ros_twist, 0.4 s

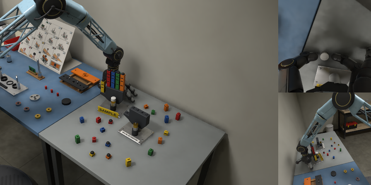R 768 167 4, 1 -1 -100, 85 -53 2, 37, tips 0 -31 158, 30 125 157, 0 30 160, -30 125 157. Base. Camera 399 -1164 1022, 30 76 -58, 94 -32 7

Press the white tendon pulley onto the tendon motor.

twist: {linear: {x: 0.000, y: 0.000, z: -0.002}, angular: {x: 0.00, y: 0.00, z: 0.00}}
gripper: {position: 0.025}
thumb: {thumb_x: 0.000, thumb_y: 0.010, thumb_z: -0.001}
index: {index_x: 0.000, index_y: 0.000, index_z: 0.000}
middle: {middle_x: 0.000, middle_y: -0.016, middle_z: 0.000}
ring: {ring_x: 0.000, ring_y: 0.000, ring_z: 0.000}
cmd_vel: {linear: {x: 0.000, y: 0.000}, angular: {z: 0.000}}
